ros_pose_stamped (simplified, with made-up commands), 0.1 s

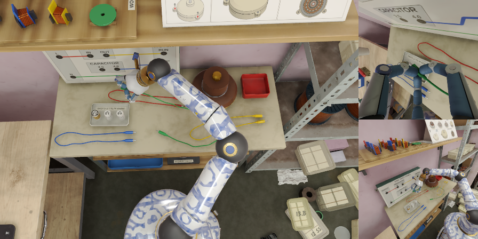R 595 125 136, 24 54 -80, -32 -74 -59, 8, tips 0 -10 129, 12 5 131, -12 6 132. Base. Camera 55 -16 1129, 36 -4 -93, -13 -99 -1
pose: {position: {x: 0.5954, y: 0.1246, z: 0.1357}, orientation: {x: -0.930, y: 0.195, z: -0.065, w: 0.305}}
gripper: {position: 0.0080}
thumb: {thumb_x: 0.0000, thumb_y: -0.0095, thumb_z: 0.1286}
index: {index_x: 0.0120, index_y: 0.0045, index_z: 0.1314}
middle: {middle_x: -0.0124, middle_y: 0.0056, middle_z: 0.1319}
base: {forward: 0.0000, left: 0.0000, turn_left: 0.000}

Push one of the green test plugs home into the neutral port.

pose: {position: {x: 0.6075, y: 0.1513, z: 0.1383}, orientation: {x: -0.904, y: 0.272, z: -0.097, w: 0.314}}
gripper: {position: 0.0000}
thumb: {thumb_x: 0.0000, thumb_y: -0.0092, thumb_z: 0.1286}
index: {index_x: 0.0018, index_y: 0.0019, index_z: 0.1248}
middle: {middle_x: -0.0015, middle_y: 0.0022, middle_z: 0.1247}
base: {forward: 0.0001, left: 0.0001, turn_left: 0.000}
